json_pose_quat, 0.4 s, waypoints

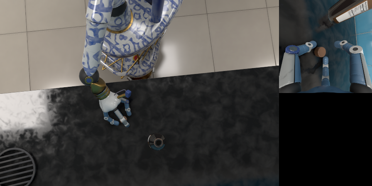R 423 357 30, 19 77 -61, 92 9 39, 55, tips 0 -36 146, 30 18 147, -30 18 147. Camera 406 438 1293, -9 -8 -99, -63 77 -1
{"arm": {"position": [0.423, 0.357, 0.030], "rotation": [0.177, -0.539, -0.715, -0.408], "gripper": 0.055, "thumb": [0.000, -0.036, 0.146], "index": [0.030, 0.018, 0.147], "middle": [-0.030, 0.018, 0.147]}}

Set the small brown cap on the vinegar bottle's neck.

{"arm": {"position": [0.422, 0.357, 0.025], "rotation": [0.178, -0.536, -0.718, -0.407], "gripper": 0.038, "thumb": [0.000, -0.026, 0.146], "index": [0.021, 0.012, 0.147], "middle": [-0.021, 0.012, 0.147]}}
